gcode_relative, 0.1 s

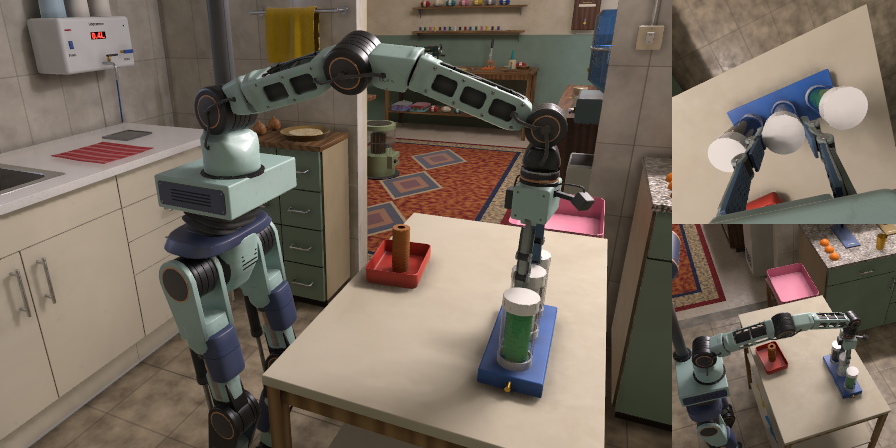R 709 -5 158, 0 -1 -100, -9 -100 1, 57. Base. Camera 829 -948 627, -45 81 -37, 88 48 -2

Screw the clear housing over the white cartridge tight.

G91 G1 X-0.3 Y-0.9 Z-1.0 A0.0 B0.0 C-11.4 S48.1
